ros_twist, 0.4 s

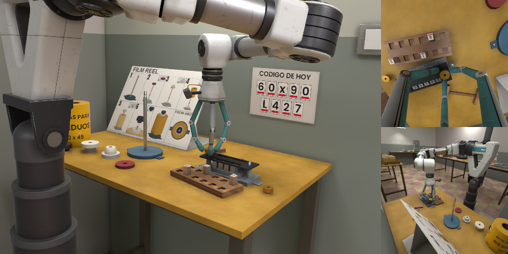R 459 -108 864, 1 0 -100, 72 70 0, 33, tips 0 -23 199, 20 11 199, -19 11 199. Base. Camera -329 -737 1162, 73 65 -23, 67 -74 3

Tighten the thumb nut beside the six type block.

twist: {linear: {x: 0.000, y: 0.002, z: 0.002}, angular: {x: 0.00, y: 0.00, z: -0.02}}
gripper: {position: 0.025}
thumb: {thumb_x: 0.000, thumb_y: 0.013, thumb_z: 0.000}
index: {index_x: -0.007, index_y: -0.005, index_z: 0.000}
middle: {middle_x: 0.008, middle_y: -0.004, middle_z: -0.001}
cmd_vel: {linear: {x: 0.000, y: 0.000}, angular: {z: 0.000}}
